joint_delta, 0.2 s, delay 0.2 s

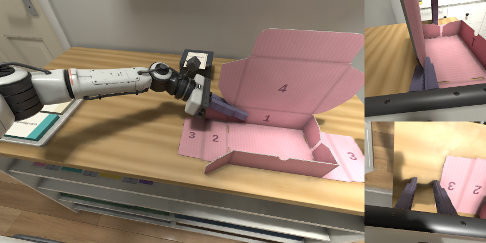R joints 111 72 -110 94 -85 90 -160, 445 -447 16, 0 -3 -100, -3 100 -3, 40. L joints 81 28 -95 82 -29 36 -76, 514 -99 36, -1 -93 -37, -100 -1 4, 1. Torso joints 214. Base. Head 10 48. Camera 148 14 382, 66 12 -74, 17 -98 0

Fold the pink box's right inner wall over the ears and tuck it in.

R497496504505506498510500 L500495498488506511511499 B500500500 E499499
